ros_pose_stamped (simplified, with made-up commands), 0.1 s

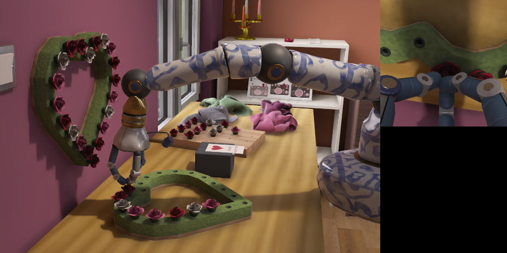R 699 203 76, 10 1 -99, 30 95 4, 0, tips 0 -11 143, 2 1 139, -8 9 142. Base. Camera 304 1253 529, 21 -94 -27, -97 -22 1
pose: {position: {x: 0.6990, y: 0.2027, z: 0.0763}, orientation: {x: 0.153, y: 0.987, z: 0.015, w: 0.051}}
gripper: {position: 0.0004}
thumb: {thumb_x: 0.0000, thumb_y: -0.0108, thumb_z: 0.1426}
index: {index_x: 0.0016, index_y: 0.0010, index_z: 0.1392}
middle: {middle_x: -0.0079, middle_y: 0.0088, middle_z: 0.1423}
base: {forward: 0.0000, left: 0.0000, turn_left: 0.000}

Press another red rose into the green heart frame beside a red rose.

pose: {position: {x: 0.6990, y: 0.2047, z: 0.0599}, orientation: {x: 0.152, y: 0.987, z: 0.015, w: 0.045}}
gripper: {position: 0.0053}
thumb: {thumb_x: 0.0000, thumb_y: -0.0118, thumb_z: 0.1445}
index: {index_x: 0.0083, index_y: 0.0049, index_z: 0.1439}
middle: {middle_x: -0.0089, middle_y: 0.0048, middle_z: 0.1433}
